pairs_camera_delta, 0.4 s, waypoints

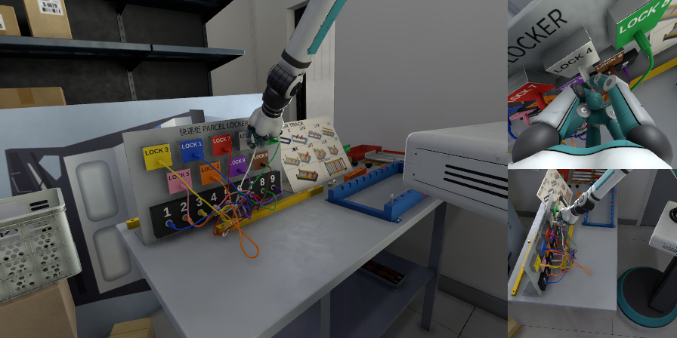R 9 -76 841, -27 56 78, 59 74 -33, 26, tips 0 17 121, 9 -7 147, -15 -21 74, 13 -15 97, -9 -5 147. Base. Camera 386, -7 -96 -27

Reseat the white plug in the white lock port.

position x=+1 y=+2 z=-1 grip=+6 thumb thumb_x=+0 thumb_y=+11 thumb_z=-19 index index_x=+8 index_y=-4 index_z=+1 middle middle_x=+2 middle_y=+2 middle_z=+15 ring ring_x=+0 ring_y=-2 ring_z=-4 little little_x=-7 little_y=-4 little_z=+1 | base forward=+0 left=+0 turn_left=+0.0
